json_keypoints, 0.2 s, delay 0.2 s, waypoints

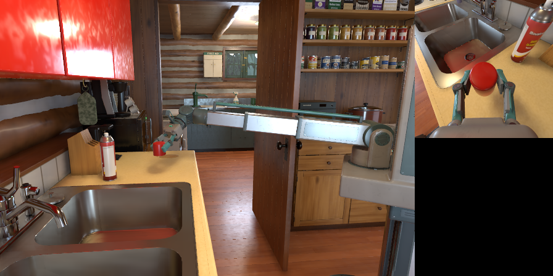R 829 470 1038, 5 86 -51, 100 -5 0, 49. Base. Camera 133 1309 1300, 47 -86 -20, -88 -48 0
{"arm": {"points": [823.6, 366.5, 1099.1, 794.7, 471.5, 1038.2, 863.4, 467.8, 1037.9]}, "base": [0.0, 0.0, 0.000]}

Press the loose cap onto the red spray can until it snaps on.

{"arm": {"points": [847.6, 413.7, 1192.8, 858.0, 521.2, 1132.3, 914.1, 499.1, 1132.7]}, "base": [0.3, 0.1, 0.001]}
